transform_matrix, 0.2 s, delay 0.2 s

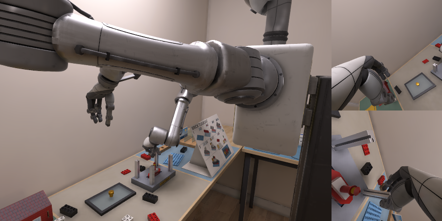R 605 -165 914, -2 -69 -73, 100 -1 -2, 24, tips 15 30 135, 25 70 136, 6 70 137, -11 41 65. L 543 242 1198, 0 0 -100, -100 10 0, 47, tips 13 -19 134, 26 -82 136, 7 -83 136, -11 -43 71. Base. Camera -23 701 1387, 54 -82 -21, -83 -55 2
right matrix: -0.003 1.000 -0.018 0.605 0.728 -0.010 -0.686 -0.165 -0.686 -0.016 -0.728 0.914; gripper: 0.024; thumb: 0.015 0.030 0.135; index: 0.025 0.070 0.136; middle: 0.006 0.070 0.137; ring: -0.011 0.041 0.065
left matrix: -0.099 -0.995 -0.005 0.543 -0.995 0.099 -0.002 0.242 0.003 0.005 -1.000 1.198; gripper: 0.047; thumb: 0.013 -0.019 0.134; index: 0.026 -0.082 0.136; middle: 0.007 -0.083 0.136; ring: -0.011 -0.043 0.071
base: 0.000 0.000 0.000

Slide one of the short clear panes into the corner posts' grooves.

right matrix: -0.003 1.000 -0.018 0.605 0.728 -0.010 -0.686 -0.165 -0.686 -0.016 -0.728 0.931; gripper: 0.029; thumb: 0.015 0.028 0.134; index: 0.025 0.074 0.136; middle: 0.007 0.073 0.136; ring: -0.011 0.043 0.071
left matrix: -0.099 -0.995 -0.005 0.543 -0.995 0.099 -0.003 0.242 0.003 0.005 -1.000 1.198; middle: 0.007 -0.084 0.136
